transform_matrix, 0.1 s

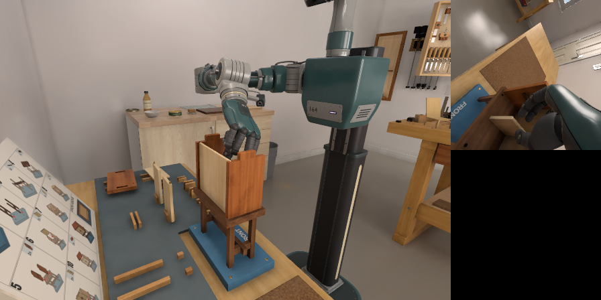R 526 110 222, 40 -2 -92, -4 100 -4, 19, tips 15 30 124, 24 64 125, 6 64 125, -10 41 63, -22 40 57. Base. Camera 788 511 418, -49 -81 -32, -86 52 2
matrix: -0.917 -0.040 0.397 0.526 -0.052 0.998 -0.020 0.110 -0.396 -0.039 -0.918 0.222; gripper: 0.019; thumb: 0.015 0.030 0.124; index: 0.024 0.064 0.125; middle: 0.006 0.064 0.125; ring: -0.010 0.041 0.063; little: -0.022 0.040 0.057
base: 0.000 0.000 0.000

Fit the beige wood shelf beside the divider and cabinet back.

matrix: -0.917 -0.040 0.396 0.502 -0.053 0.998 -0.021 0.111 -0.395 -0.040 -0.918 0.258; thumb: 0.015 0.031 0.124; ring: -0.010 0.041 0.065; little: -0.022 0.040 0.058
